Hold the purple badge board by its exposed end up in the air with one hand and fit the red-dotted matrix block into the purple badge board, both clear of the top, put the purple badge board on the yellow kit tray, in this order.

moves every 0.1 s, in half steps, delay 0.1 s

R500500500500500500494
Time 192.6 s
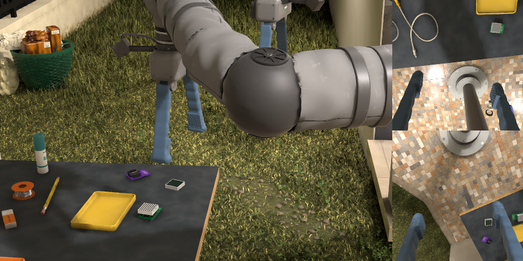C522 R539606585500600500459500409124e592560647 L491609503500600500541500591124e519560426

R487508500499510502500
R466520503497526503484
R436538504496548505500
R410554507495568506490
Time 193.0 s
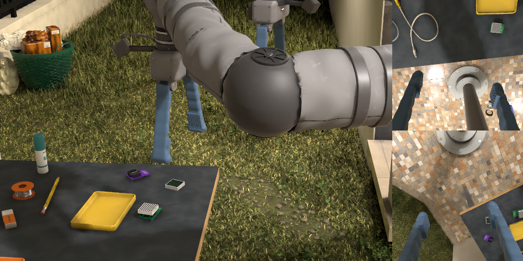C522 R535608585499600499449499414108e591562646 L491609503500600500541500591124e519560426

R391566507492584506500
R383572508491592508490
R380574508489594507500
R379574507488594508489e454572461
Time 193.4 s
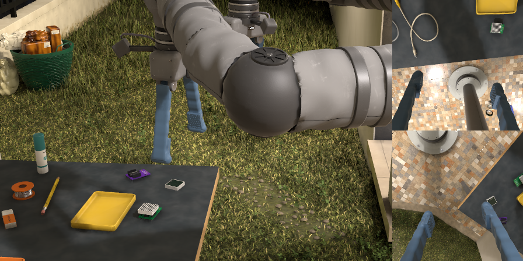C522 R517619586495600496415494447089e583570642 L491609503500600500541500591124e519560426

R377574508486594507500e454574455
R377576508486596507490e453574450
R377576508485596505500e453570444
R377574508483594504489e452568439
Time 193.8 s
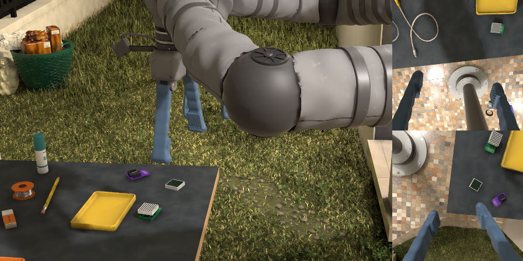C522 R498631588490599492401490497068e575581634 L491609503500600500541500591124e519560426

R377574508483594504500e451554437
R377574508482594503490e449544433
R377574508480594502500e446530431
R377572508479594503494e443524422
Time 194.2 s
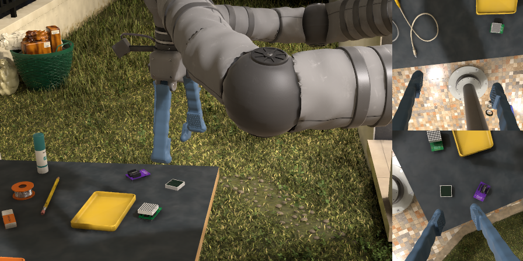C522 R478643589485598488413492548048e566589623 L491609503500600500541500591124e519560426

R389568508480586502500
R404558505483572501500
R431540504487552502500
R461522503
